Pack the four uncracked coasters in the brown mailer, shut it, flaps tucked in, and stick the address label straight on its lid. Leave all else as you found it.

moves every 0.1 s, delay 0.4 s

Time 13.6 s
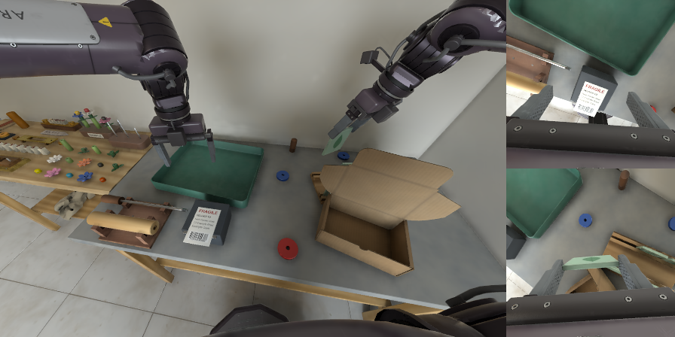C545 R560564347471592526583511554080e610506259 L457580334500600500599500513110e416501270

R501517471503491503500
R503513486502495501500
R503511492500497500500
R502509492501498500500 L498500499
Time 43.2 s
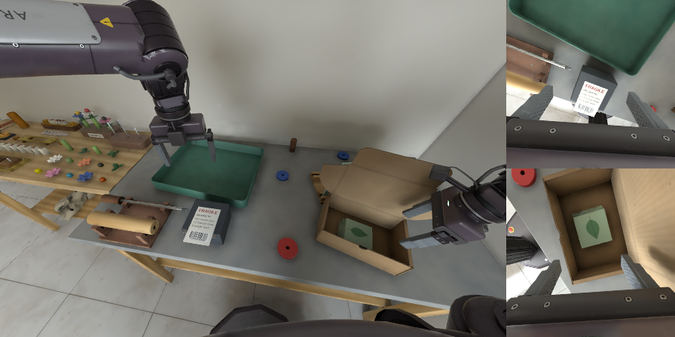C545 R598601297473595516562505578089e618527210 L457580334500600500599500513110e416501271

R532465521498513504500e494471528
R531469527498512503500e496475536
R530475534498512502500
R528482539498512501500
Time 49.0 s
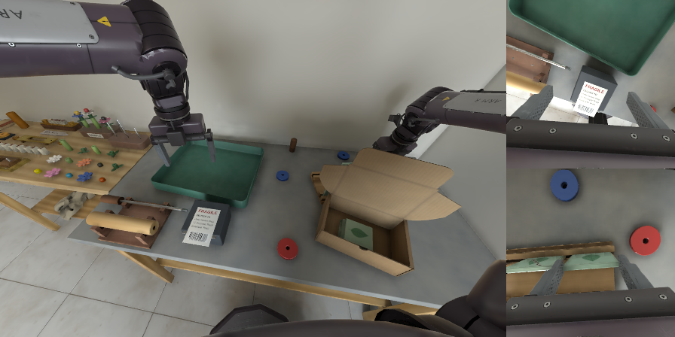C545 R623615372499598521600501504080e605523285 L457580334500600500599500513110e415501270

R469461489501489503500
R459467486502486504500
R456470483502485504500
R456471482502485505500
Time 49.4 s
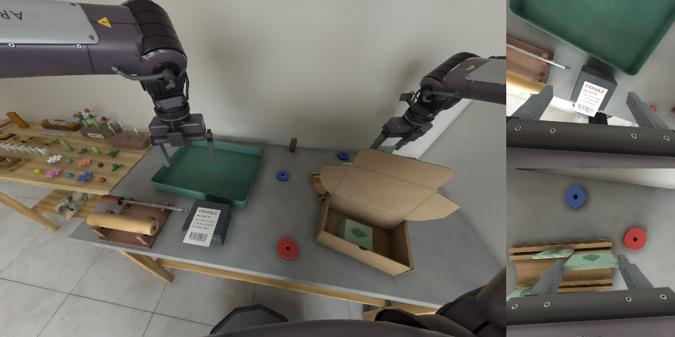C545 R620595372498598522600501507080e604516281 L457580334500600500599500513110e415501270

R455471481503485505500
R456472480503486504500
R456472477502486504500
R457473475502487504500e504497484
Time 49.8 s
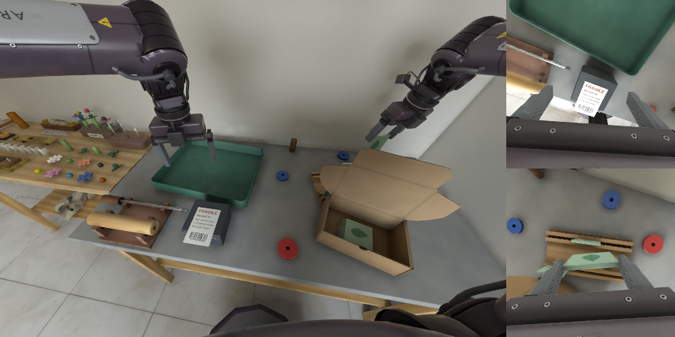C545 R603581366488597523596506528080e603507272 L457580334500600500599500513110e416501270

R458474474503488504500
R459476471503488504500
R461479467503488503500
R464483463503488503500
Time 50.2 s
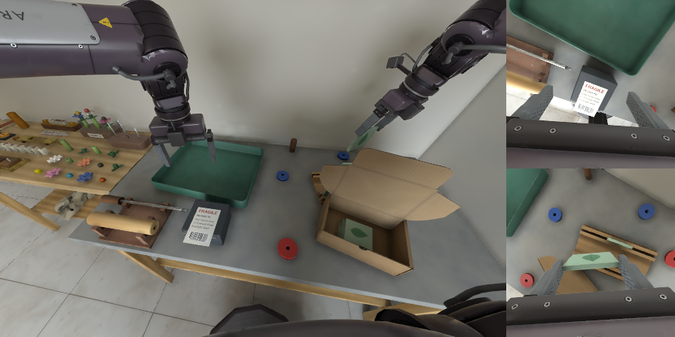C545 R584569357477594523587510548080e605503263 L457580334500600500599500513110e416501270

R469490457503489503500
R475498454503489502500
R487511453503489502500
R499522456503490502500
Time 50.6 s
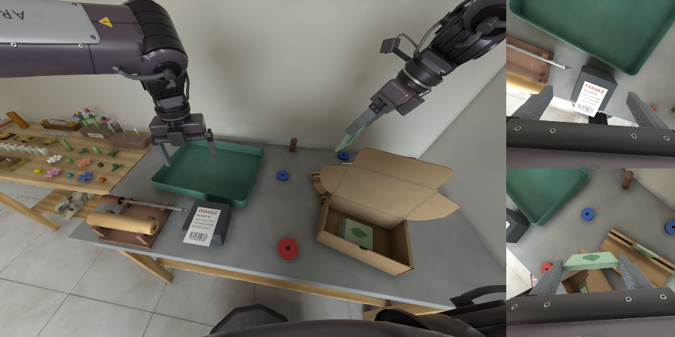C545 R566559344468592523576511564080e608503253 L457580334500600500599500513110e416501270

R507528465503492501500
R512529474503493500500e518540487
R514531478502494500500e510528480
R515533480502494500500e501511468
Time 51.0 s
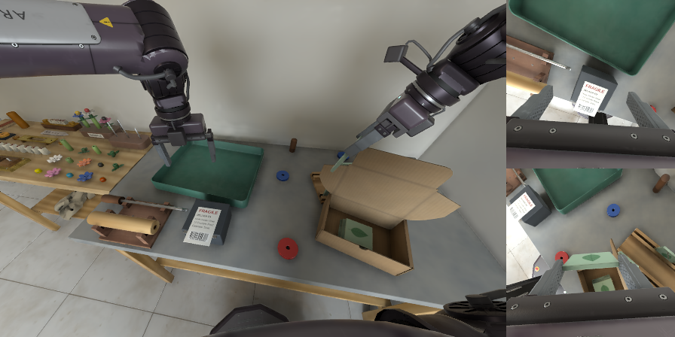C545 R559561324461590522564509576080e618512242 L457580334500600500599500513110e416501271

R518534482503494500500e495501464
R522537483503494500500
R525541485503494499500
R525541489503494499500
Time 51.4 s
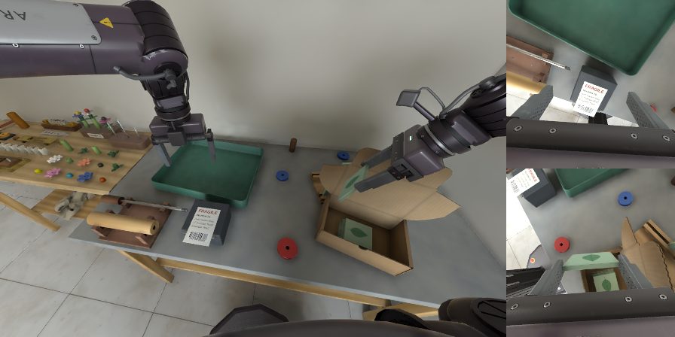C545 R563575313458588521556507583080e625530233 L457580334500600500599500513110e416502271

R522537491503495499500
R514522494
hold
hold
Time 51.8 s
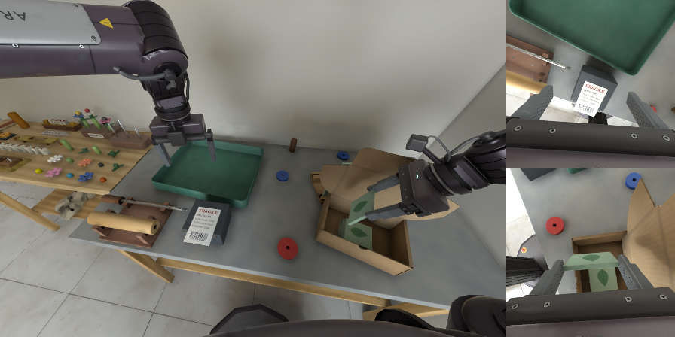C545 R574592307456587521548502588080e623529218 L457580334500600500599500513110e416502271

hold
R501513502
R503527506
R503530507
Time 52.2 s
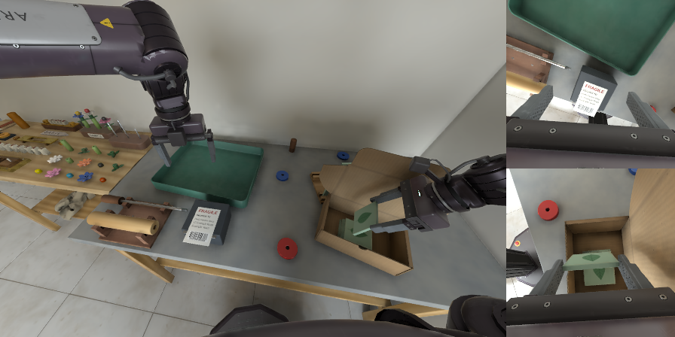C545 R579601306456587522545500589080e621528215 L457580334500600500599500513110e416502271

R503527505
R505520500500500498500
R507514495499500496500
R512511492498500494500
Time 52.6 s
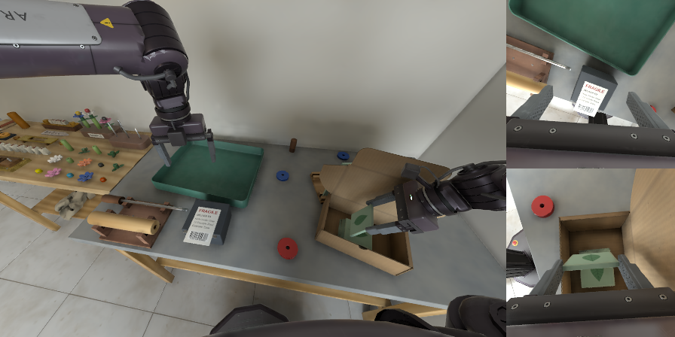C545 R580608308456587521545501589080e622528218 L457580334500600500599500513110e416502271

R518515489496500491500
R518518491495500490500
R515519492495500490500
R512519493496500491500e504506514
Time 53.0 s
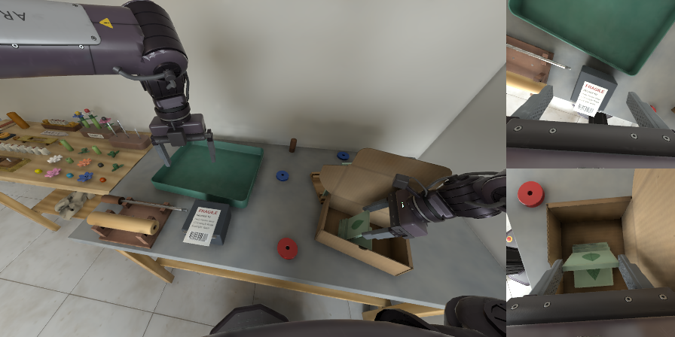C545 R583616308459589521544500590080e624529222 L457580334500600500599500513110e416502271

R508519493496500492500e505509515
R505516495496500493500
R503513496497500494510
R502507498499500496509
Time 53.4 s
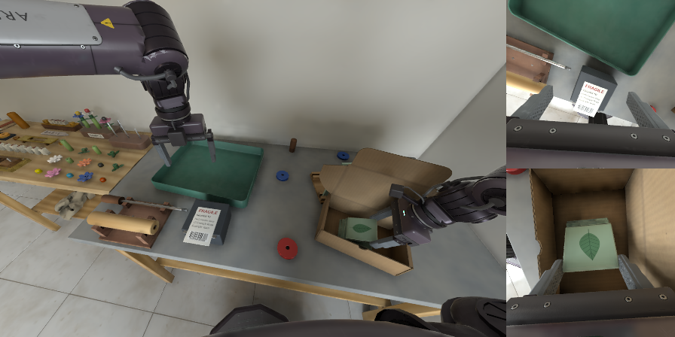C545 R590624304471595515544500590080e624528225 L457580334500600500599500513110e416502271

hold
hold
hold
hold
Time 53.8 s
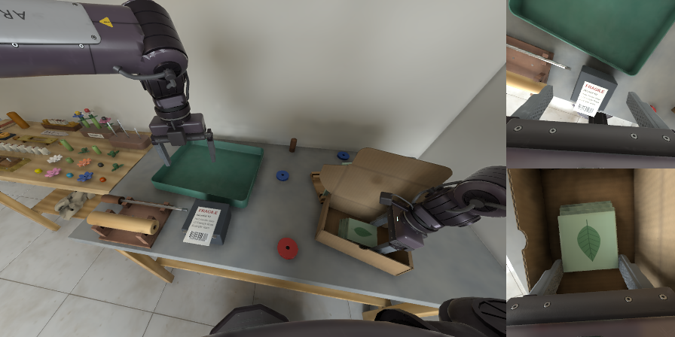C545 R593631303480597510544500590080e626530230 L457580334500600500599500513110e416501271

R499499499
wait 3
R499482498
R497465497
R489458497500498502500
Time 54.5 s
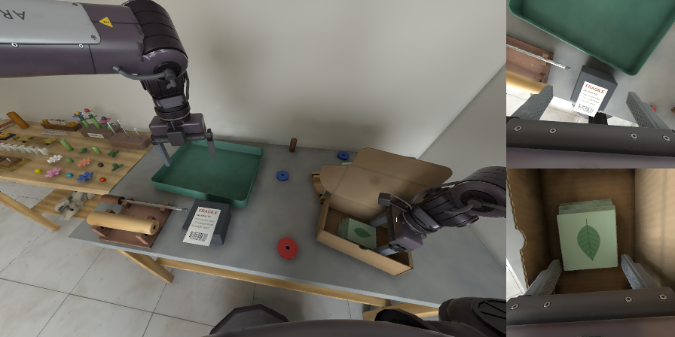C545 R593631303481598510544499590089e626531231 L457580334500600500599500513110e416501271

R481458498500495503500
R474459500500492505500
R468459503500491506500e505509508
R467458504501490507500e503505512
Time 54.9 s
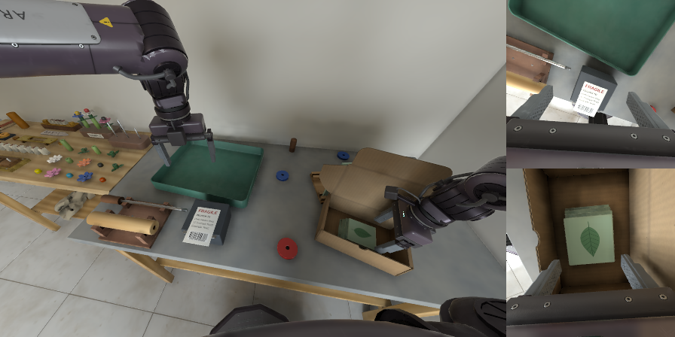C545 R592621302480597510544500590089e624528227 L457580334500600500599500513110e416501271

R468456505501490507500e498490512
R469456506501490507500e497486515
R469458508501491507500e496486516
R473464508501492507500e495485514
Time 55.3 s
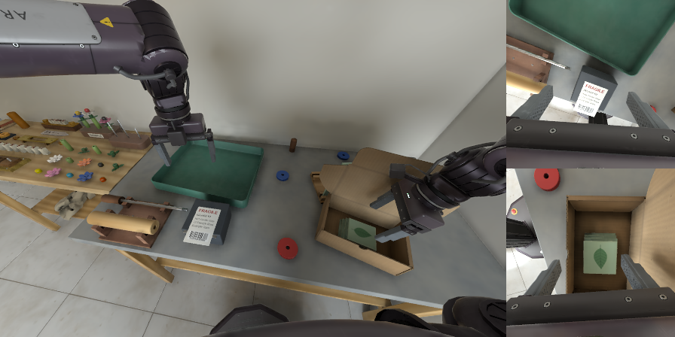C545 R580603303472596508533502594089e624529226 L457580334500600500599500513110e416501271

R479473506501493505500e496488512
R488485503501496503500
R496495500
hold
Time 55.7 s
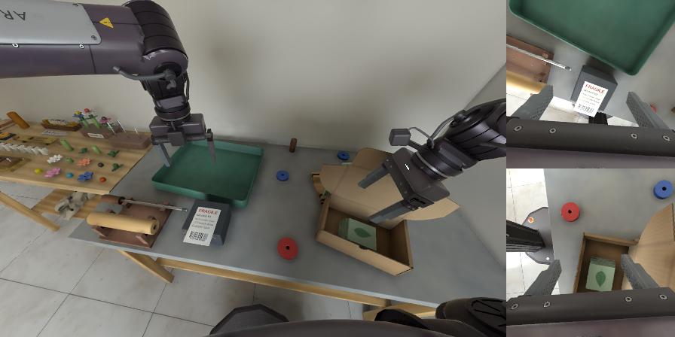C545 R567584307461592505519503598089e623524231 L457580334500600500599500513110e416501271

hold
hold
hold
hold
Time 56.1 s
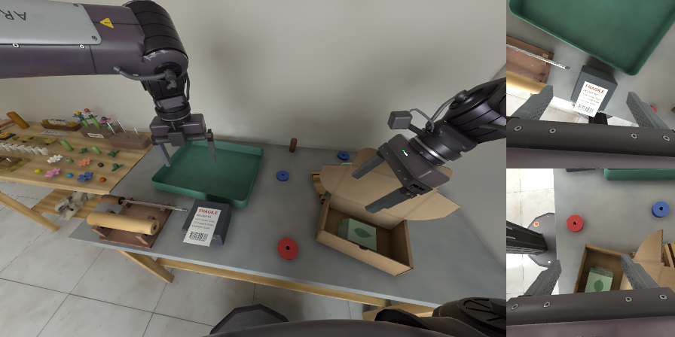C545 R563579308458591503514503599089e622521234 L457580334500600500599500513110e416502271

R500500499
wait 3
B500500497
B502499486
B504497471
B505495458
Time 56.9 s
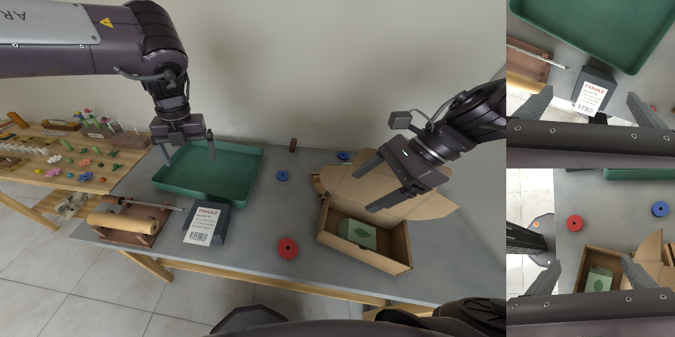C545 R563579308458591503514503599089e622521234 L457580334500600500599500513110e416502271

B506494447
B507493438
B508492431
B508492429
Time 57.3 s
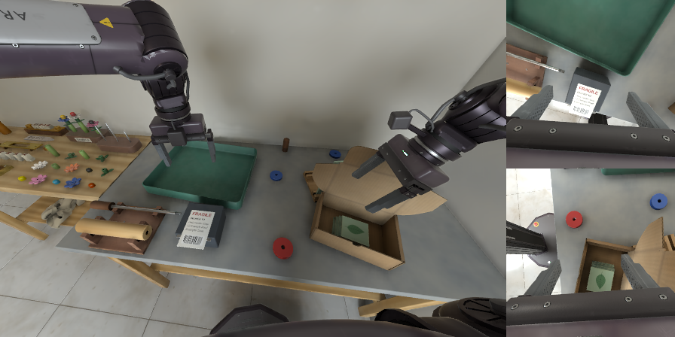C545 R563579308458591503514503599089e622521236 L457580334500600500599500513110e415502269

B508492430
B508492435
B507493442
B506495451
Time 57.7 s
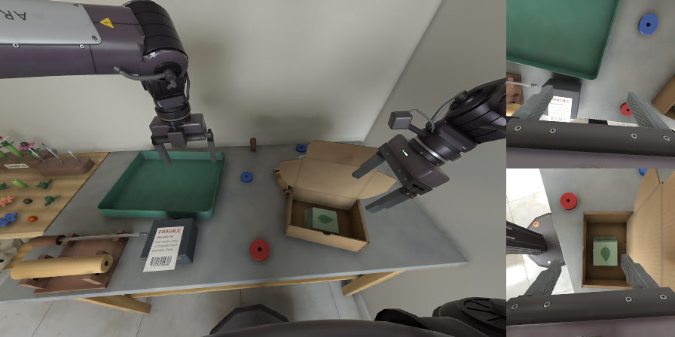C545 R563579308458591503514503599089e621521237 L457580334500600500599500513110e414502268

R498499498 B504496463
B503498478
hold
hold
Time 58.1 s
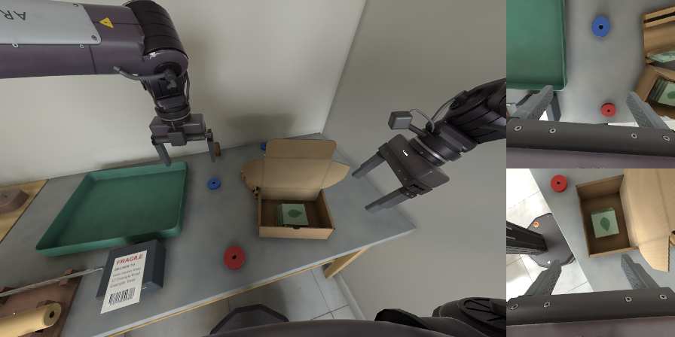C545 R563579308458590503514503599089e621521235 L457580334500600500599501513110e414501269

hold
hold
hold
R496490507500498501460 L500499499500519500460
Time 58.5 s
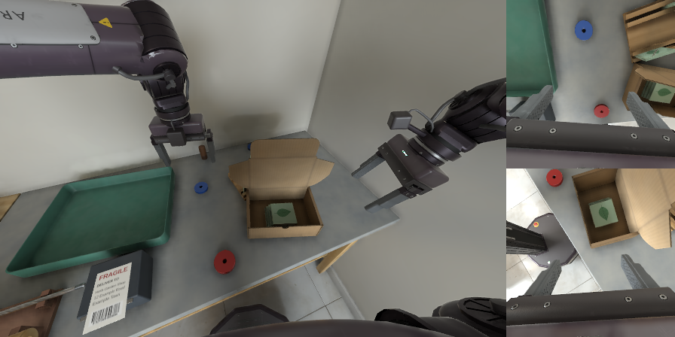C545 R563579308458591503514503599089e622521234 L457580334500600500599500513110e415502271

R490479517501497502460 L499499499500539500460
R485472527501496503460 L498500499500545500460e507492495
R483468534501495504500 L498500499500545500460
R482470538501494505460 L499500498500546500460
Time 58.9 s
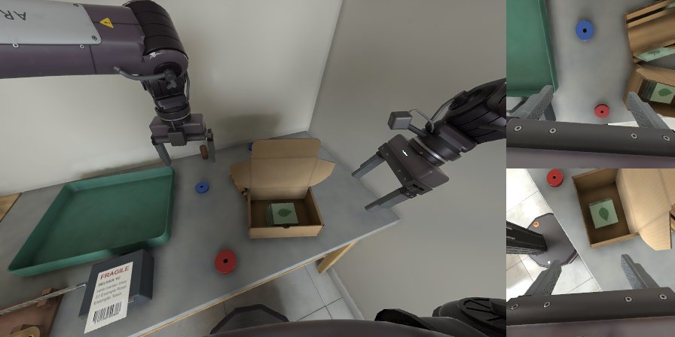C545 R563579309458590503514503599089e622521234 L457580334500600500600500509110e416502271

R481475541501494504466 L500501499500543499460
R479482543501495504500 L503505506503529495500e492507503
R477489542501495504500 L506510512504516490500
R479499534501496503500 L507513514504510488500
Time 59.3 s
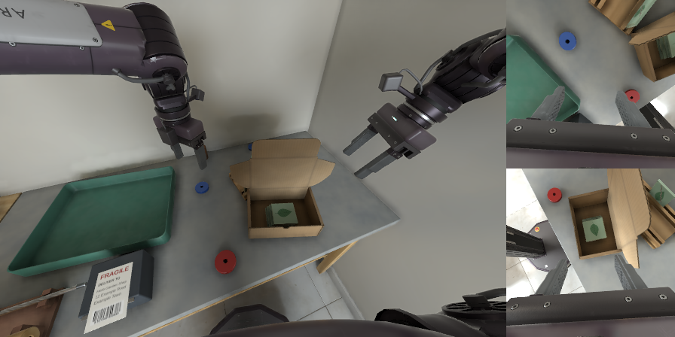C545 R557567322453588501506502600063e617511244 L457580334499600500583500444070e418499269

R483506524501497502500 L509513515505509487500
R491505511 L511512514505509486500
L512512514505509487500
L513512513505509487500
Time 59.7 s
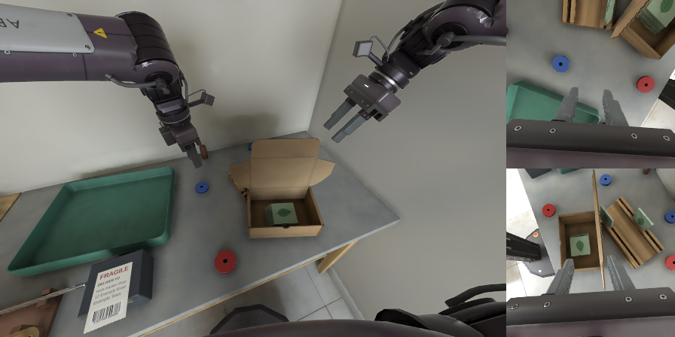C545 R547560341448586497497502600048e605502260 L459583338510600502554497416036e415500269

R501499498500500500500 L514512513505509487500
R500500499 L514512512505509487500
L515511512505509486500
L517510509505509486500
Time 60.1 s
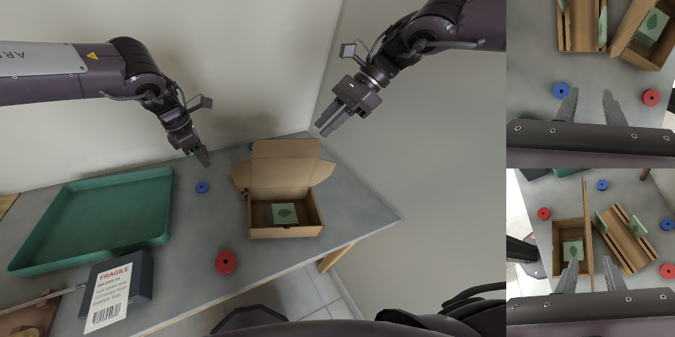C545 R544562345447585496495501600036e602502266 L464589345530595506541493409036e407508271

L518509507505509487500
L520508506505509487500
L521507505505509486500e500520511
L520507503504509487500
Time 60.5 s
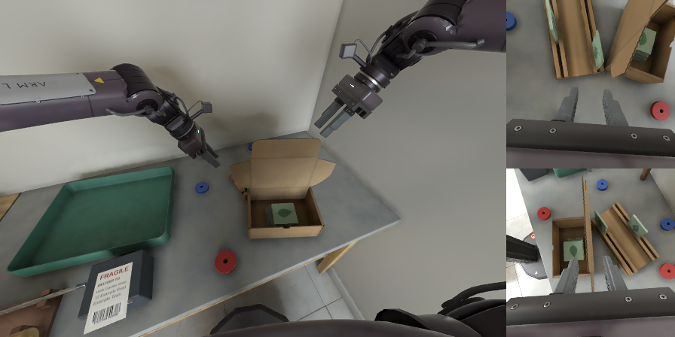C545 R544562346447585496495502600036e602502266 L471595351550587507526493404036e402517275

L519506501504508488500
L511503500
L503500499501501498500
hold
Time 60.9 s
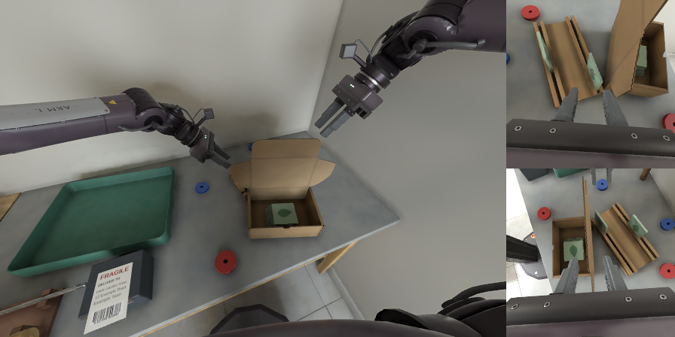C545 R544562345447585496495502600036e602502266 L481599354567574504511496401036e400527279

hold
hold
hold
hold
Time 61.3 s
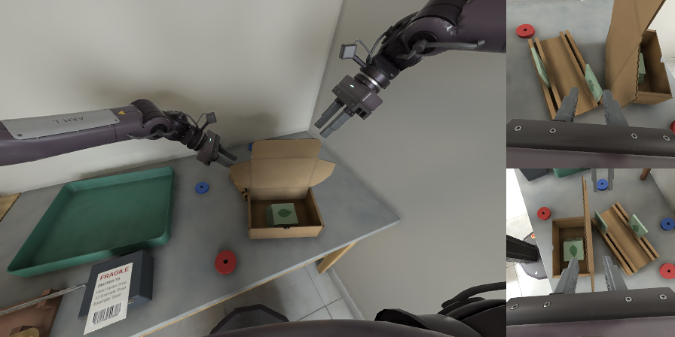C545 R544562345447585496495502600036e602502266 L485600354573568503505499400036e400532281

L499499498
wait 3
R493507495502500500500 L499499497
R488515492503500500500 L500499495501500499500
R487518493 L500498493
R487519496 L500499494501501500500
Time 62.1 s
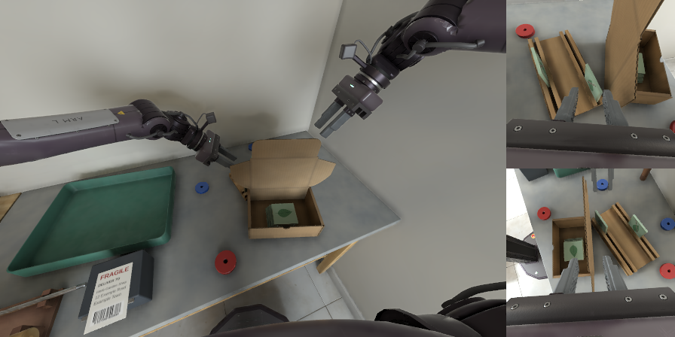C545 R544562345447585496495502600036e602502266 L485600354573568503505499400036e400532281

R487519498 L500499495502501500500
R488518499 L500500495
R492511499
hold
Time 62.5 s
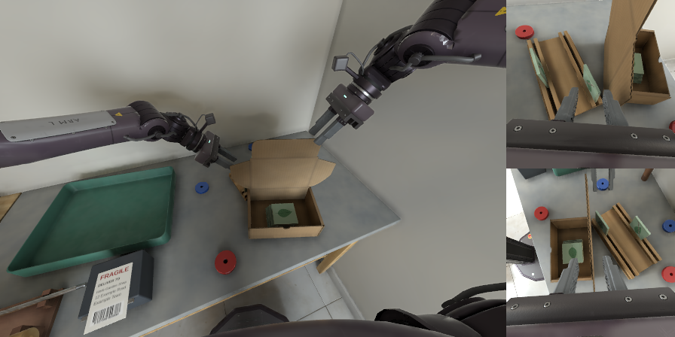C545 R541567344447585498495499600036e605505266 L485600353573568503505499400036e398532280

L500499498
R500498498501500501464
hold
hold
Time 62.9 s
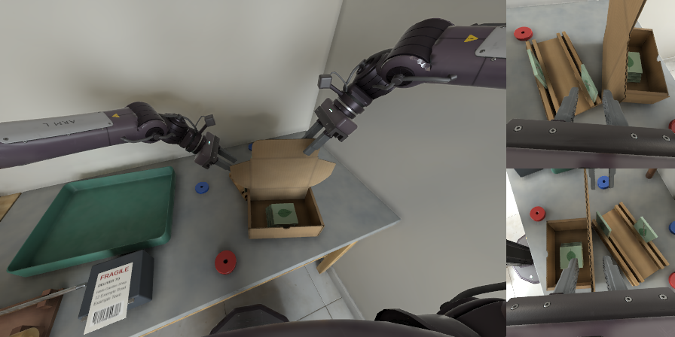C545 R536575343447585498495499600036e606507269 L485600351574568504504501400036e397532279

hold
hold
hold
hold
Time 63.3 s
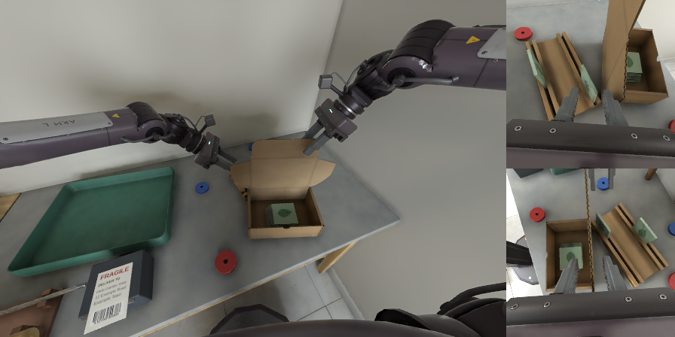C545 R536575343447585499495498600036e606508269 L485600351574568504504501400036e397532279

hold
L500499497
L501499489
L503499480501500499500
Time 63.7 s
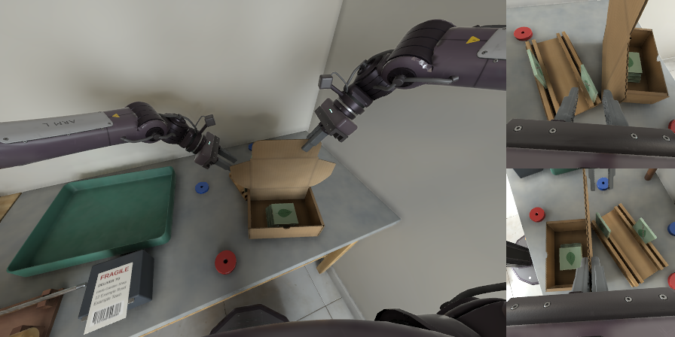C545 R536575343447585499495498600003e606508269 L485600351574568504504501400036e397532279

L508499478501500498500
L514499481500500497500
L520499486500500497500
L524500491500500497500
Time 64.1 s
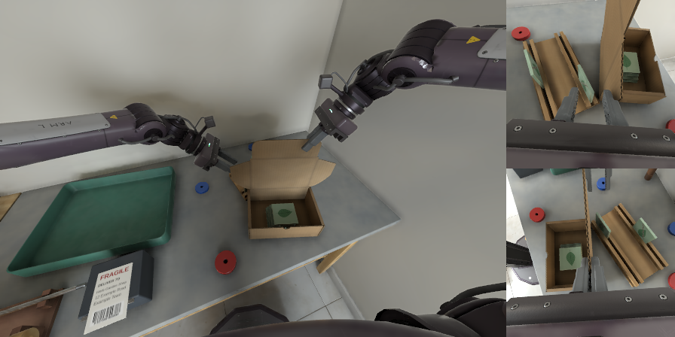C545 R536575343447585499495499600002e606508269 L486600348574568504504501400036e396532278

L527499496500500497500e511503511
R498500499500501500500 L528499500500500497500
L528499502501500497500
L526499501501500497500
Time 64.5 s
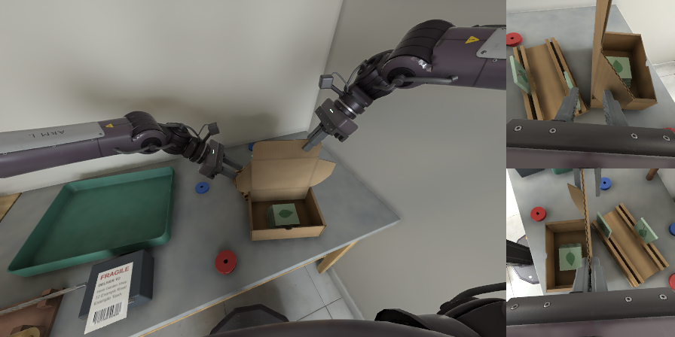C545 R536575343447585498494499600002e606508269 L492600341576565504504501400036e393533276

L517499501
L506499500
L500498500500499499500
R498500498500500499534 L499498500500499499464
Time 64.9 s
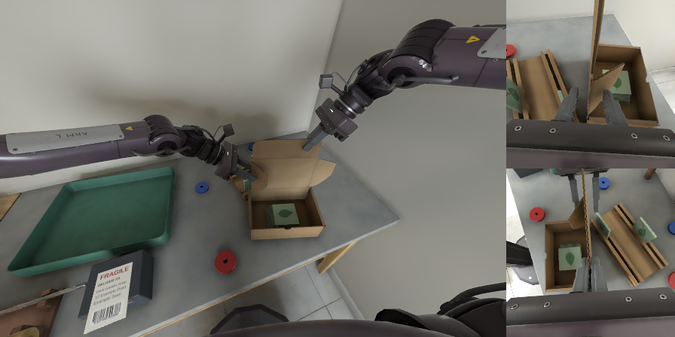C545 R536575344447584499496499600002e606508269 L503600341578562504504501400036e398535280

hold
R499500498
hold
hold
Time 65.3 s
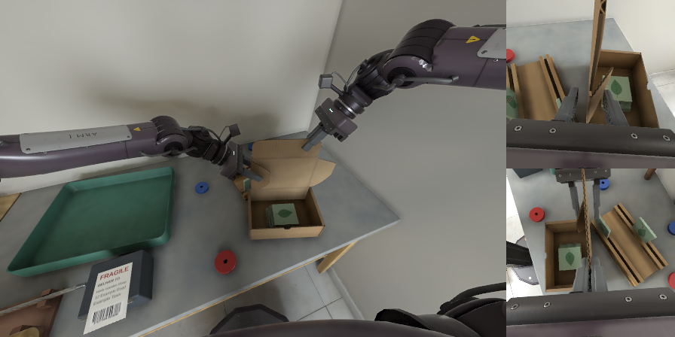C545 R536575344447584499496499600002e606508269 L506600341579561504504501400036e399536282

L499500499
hold
hold
R502499499
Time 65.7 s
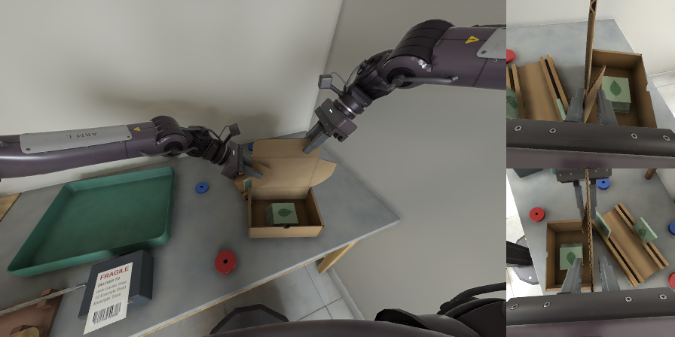C545 R536575343447585499496499600031e606508269 L506600342579561504504501400010e399536282

R516501500
R532503501500500499500e505503495
R542505502500500498500
R543507506
R532510520
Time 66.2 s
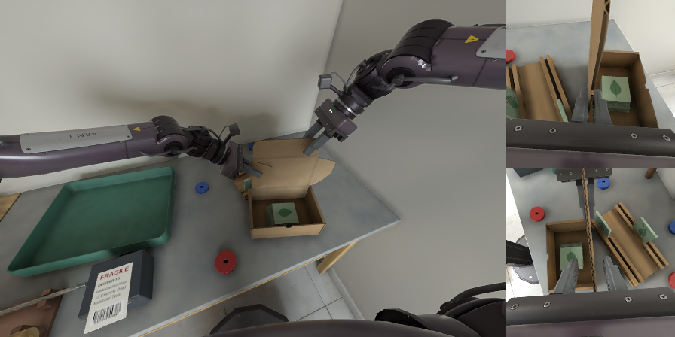C545 R536575343447585499495499600036e606507269 L506600342579561504504501400006e400536282

R519516532500500499500
R510530526500500498500
R506540513501500498500
R504540503501501498500
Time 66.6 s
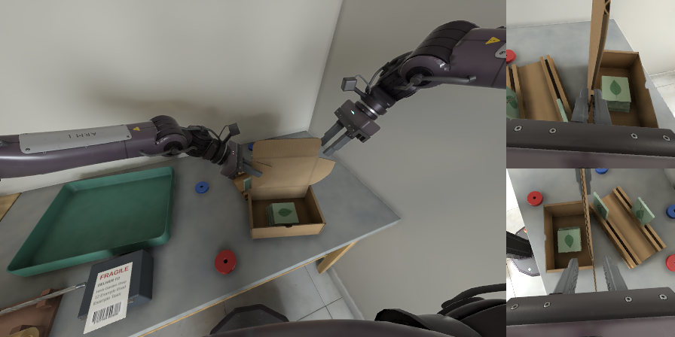C545 R553577345448586499495499600036e608508266 L506599342579561504504501400006e399536282

R502534499500501498500
R500520498
hold
hold
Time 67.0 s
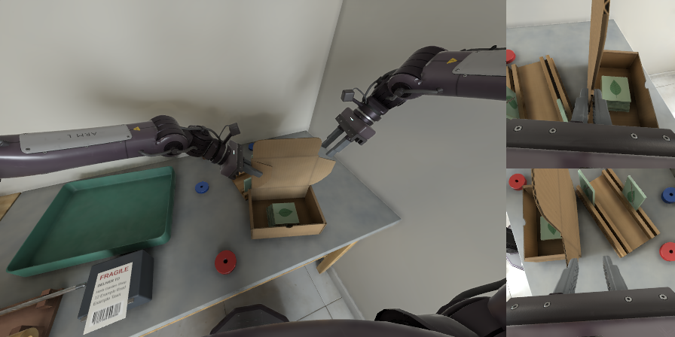C545 R559590356450587499495499600036e604510276 L506599342580560504504501400006e400536282

hold
hold
hold
hold
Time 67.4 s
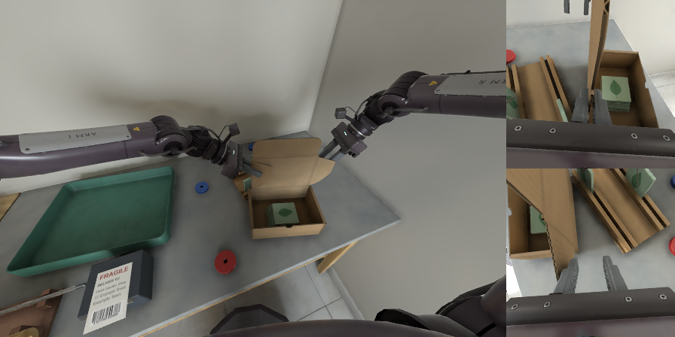C545 R560600356451587499496499600036e604513279 L506599342580561504504501400006e399536282

R499498499
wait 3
R501499490501498503500
R500500480501496506500e515509490
R495500476500497508500
R489500478499498510500
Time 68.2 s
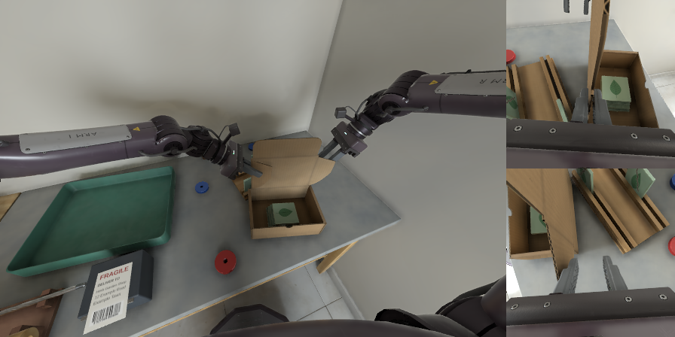C545 R560599356452587499496499600036e604513278 L506599342580561504504501400006e399536282

R482499483499499511500
R475499488499500512500
R472499493499500512500
R472499496499500512500
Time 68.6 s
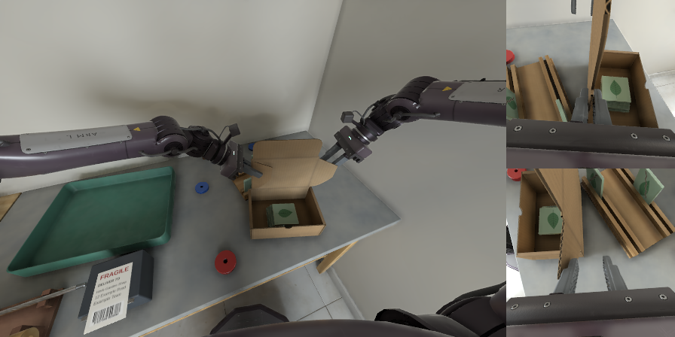C545 R559600350445583498492498600036e610516274 L506600341580561503503501400006e399536282

R472499497499500512500
R473498498499500511500
R483499498499500507500
hold
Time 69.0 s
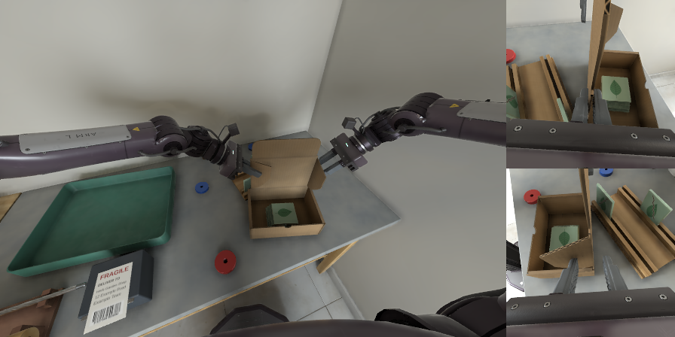C545 R551600345431573496492498600036e616524271 L505600342579561504504501400006e399536282

hold
R499498499501500500464 L501500497500501500514
hold
hold
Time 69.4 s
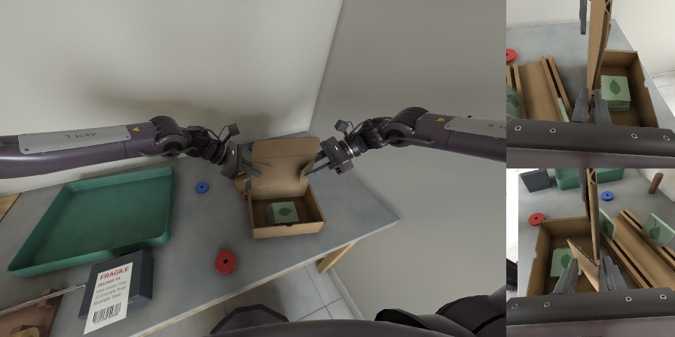C545 R541600344422562494491499600036e618530272 L506600342579561505505501400006e399536282

R500499499
hold
hold
L497499499
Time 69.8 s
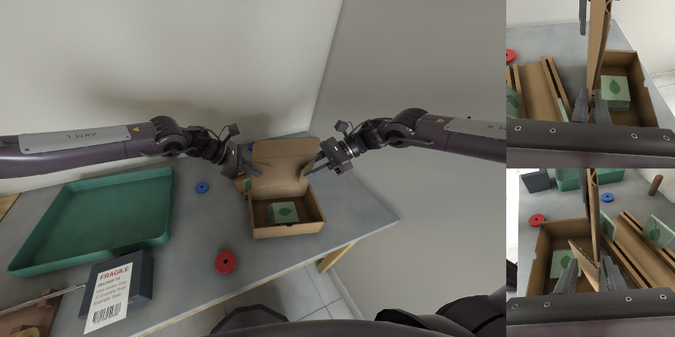C545 R541600344421562494491498600036e618530272 L506600342579561504505501400012e399536282

L488499496500498501500
L477499493500496502500
L467499494500497503500e484493484
R499500499500501500500 L464496498500499503527e487491485
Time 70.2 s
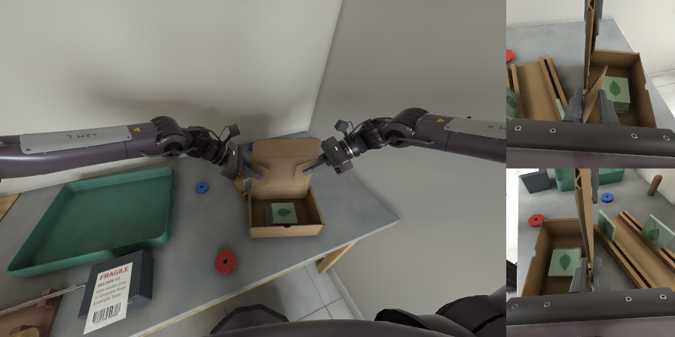C545 R541600344421561494491498600007e618530272 L506600341579561504504501400020e399536282

L474485512500500505500
L486474524500500507500
L497467530499500508500
L504466528499500508500
